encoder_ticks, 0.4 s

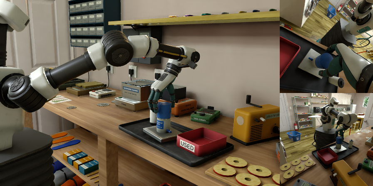R joints -37 139 49 -29 109 -1, 457 -474 1027, 9 -5 -99, -90 41 -10, 72, tips 15 3 125, 24 91 126, 6 91 125, -10 40 66, -21 39 59. Torso joints 233. Base. Camera -410 -965 1307, 80 56 -22, 58 -82 1
1622,3625,2611,1714,3293,2032,72,15,3,125,24,91,126,6,91,125,-10,40,66,-21,39,59,233,0,0,2048

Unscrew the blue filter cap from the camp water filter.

1707,3503,2682,1871,3139,2625,72,15,4,125,24,91,125,6,91,125,-10,40,65,-21,39,59,233,0,0,2048
